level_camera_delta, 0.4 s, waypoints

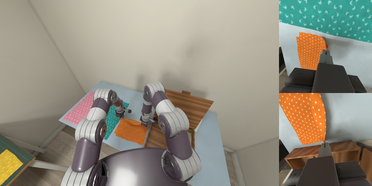R 53 822 375, 0 100 -2, 36 2 93, 2. L -169 821 453, 0 100 -1, 37 1 93, 2. Base. Camera 928, 0 73 69, 100 0 0

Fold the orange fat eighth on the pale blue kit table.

R519546545500500500498 L519545546501500500503
